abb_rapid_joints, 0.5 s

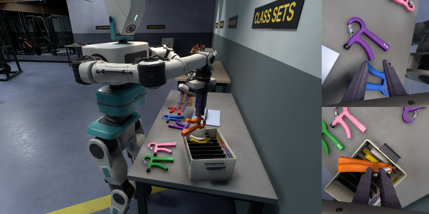R joints 94 8 -89 80 -86 92 103, 467 16 229, -1 0 -100, 51 86 0, 17. L joints 78 90 -108 114 -64 62 143, 276 307 93, -15 -55 -82, -67 -56 49, 34. Torso joints 390. Base. Camera 616 -768 606, -38 83 -40, 91 41 -1
T_ROB_R: MoveAbsJ [93.9,7.8,-89.0,80.0,-86.0,92.3,102.8], vmax, fine, tool0;
T_ROB_R: g_MoveTo 17.3;
T_ROB_L: MoveAbsJ [78.4,90.1,-107.6,113.8,-63.6,61.8,142.9], vmax, fine, tool0;
T_ROB_L: g_MoveTo 34.1;
Set_torso [389.5];
Set_base [0.0,0.0,0.0];

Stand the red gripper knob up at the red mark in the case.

T_ROB_R: MoveAbsJ [94.2,4.4,-90.0,64.4,-86.4,92.1,123.8], vmax, fine, tool0;
T_ROB_R: g_MoveTo 0.3;
T_ROB_L: MoveAbsJ [77.8,106.0,-109.8,127.9,-104.0,63.1,138.0], vmax, fine, tool0;
Set_torso [388.2];
Set_base [0.1,0.0,0.0];
